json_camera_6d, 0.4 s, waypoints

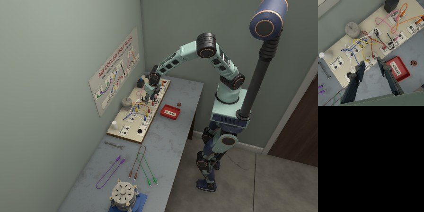R -67 -44 1520, -19 53 82, 67 -55 50, 44. Base. Camera 1245, -2 -69 -72
{"arm": {"position": [-0.067, -0.044, 1.520], "rotation": [-0.722, -0.644, 0.255, 0.667, -0.548, 0.505], "gripper": 0.044}, "base": [0.000, 0.000, 0.000]}

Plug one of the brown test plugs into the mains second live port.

{"arm": {"position": [-0.074, 0.048, 1.451], "rotation": [-0.510, -0.581, 0.635, 0.859, -0.383, 0.339], "gripper": 0.044}, "base": [0.000, 0.000, 0.000]}
